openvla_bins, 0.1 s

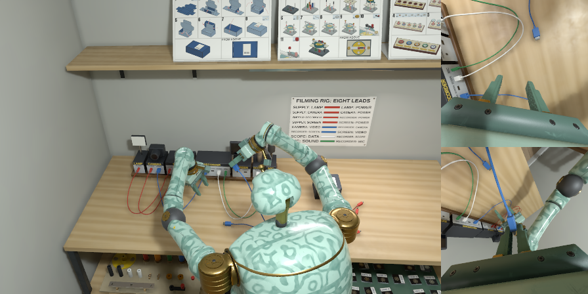R 52 65 1522, -65 56 51, -45 26 -86, 11. L -84 188 1711, 34 72 61, -55 67 -50, 50. Base. Camera 1262, -4 -82 -57

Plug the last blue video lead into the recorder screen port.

130 107 117 124 130 147 0 128 129 127 127 128 119 115 128 128 128
